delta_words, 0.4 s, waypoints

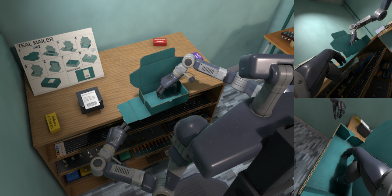R 128 993 911, -1 100 0, -93 0 -35, 69, tips 15 5 124, 24 87 125, 6 89 125, -10 41 64, -21 39 58. L -96 1000 656, 30 64 71, -26 77 -58, 28, tips 15 -25 125, 24 -69 125, 6 -68 125, -10 -40 66, -21 -39 60. Base. Camera 1839, 1 75 66, 100 -1 0

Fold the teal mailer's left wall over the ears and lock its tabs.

R right 2 down 12 tipright 1 close 1t500502500i500502500m500499501r500500500l500500500 L left 11 down 57 away 16 tipaway 5 ccw 1 tipright 2 close 1t500500500i500500500m500500500r500500500l500500500 B500500500
